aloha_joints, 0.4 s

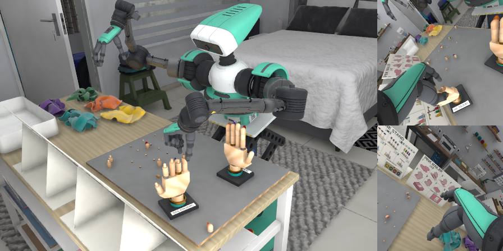R joints 118 63 -49 104 -96 113 -144, 461 -302 1193, 0 -1 -100, 100 0 0, 96, tips 15 -12 123, 21 106 124, 4 106 125, -13 107 122, -28 104 102. L joints 119 47 -94 67 135 -93 -80, 567 227 1002, 3 -4 -100, 25 97 -3, 18, tips 15 -24 125, 15 -71 125, 7 -43 73, -10 -40 63, -21 -39 58. Torso joints 160. Base. Camera 1127 875 1512, -60 -67 -44, -72 69 -6
[2.073, 0.827, -1.636, 1.176, 2.354, -1.623, -1.396, 0.19, 0.015, -0.024, 0.125, 0.015, -0.071, 0.125, 0.007, -0.043, 0.073, -0.010, -0.040, 0.063, -0.021, -0.039, 0.058, 2.063, 1.094, -0.852, 1.807, -1.671, 1.969, -2.517, 1.00, 0.015, -0.012, 0.123, 0.021, 0.106, 0.124, 0.004, 0.106, 0.125, -0.013, 0.107, 0.122, -0.028, 0.104, 0.102, 0.160, 0.000, 0.000, 0.000]

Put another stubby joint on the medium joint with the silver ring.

[2.083, 0.822, -1.630, 1.169, 2.355, -1.629, -1.382, 0.18, 0.015, -0.024, 0.124, 0.015, -0.069, 0.125, 0.006, -0.043, 0.074, -0.010, -0.040, 0.066, -0.021, -0.039, 0.060, 2.063, 1.094, -0.852, 1.808, -1.671, 1.969, -2.517, 1.00, 0.015, -0.012, 0.123, 0.021, 0.106, 0.124, 0.004, 0.106, 0.125, -0.013, 0.107, 0.122, -0.028, 0.104, 0.102, 0.160, 0.000, 0.000, 0.000]
